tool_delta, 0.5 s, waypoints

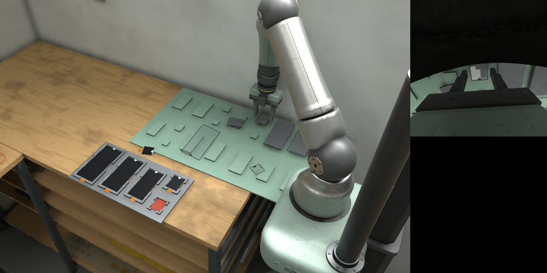R 206 948 1121, 0 100 0, 87 0 -50, 53. Base. Camera 990, -1 69 73, 100 1 0

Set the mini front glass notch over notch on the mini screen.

R499501512500500500500 B500500500
